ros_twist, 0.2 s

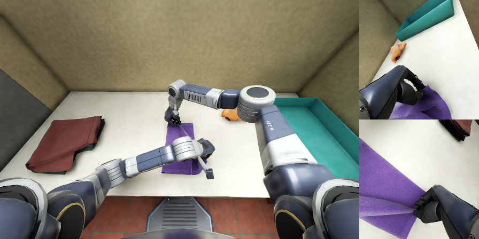R 529 12 46, -1 -48 -88, 0 88 -48, 1, tips 15 36 126, 22 51 126, 3 51 125, -13 47 122, -28 49 109. L 329 -118 45, 0 -1 -100, -57 82 -1, 0, tips 14 -37 124, 22 -52 126, 9 -53 126, -13 -47 122, -28 -49 109. Base. Head 0 52. Camera 110 0 620, 62 0 -79, 0 -100 0

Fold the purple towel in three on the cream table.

right_twist: {linear: {x: -0.003, y: -0.020, z: 0.030}, angular: {x: 0.10, y: -0.02, z: 0.00}}
right_gripper: {position: 0.000}
right_thumb: {thumb_x: 0.000, thumb_y: 0.000, thumb_z: 0.000}
right_index: {index_x: 0.000, index_y: 0.000, index_z: 0.000}
right_middle: {middle_x: 0.000, middle_y: 0.000, middle_z: 0.000}
right_ring: {ring_x: 0.000, ring_y: 0.000, ring_z: 0.000}
right_little: {little_x: 0.000, little_y: 0.000, little_z: 0.000}
left_twist: {linear: {x: -0.010, y: 0.011, z: 0.024}, angular: {x: -0.07, y: -0.04, z: -0.17}}
left_gripper: {position: 0.000}
left_thumb: {thumb_x: 0.000, thumb_y: 0.000, thumb_z: 0.000}
left_index: {index_x: 0.000, index_y: 0.000, index_z: 0.000}
left_middle: {middle_x: 0.000, middle_y: 0.000, middle_z: 0.000}
left_ring: {ring_x: 0.000, ring_y: 0.000, ring_z: 0.000}
left_little: {little_x: 0.000, little_y: 0.000, little_z: 0.000}
cmd_vel: {linear: {x: 0.000, y: 0.000}, angular: {z: 0.00}}
head: {pan: 0.00, tilt: 0.00}
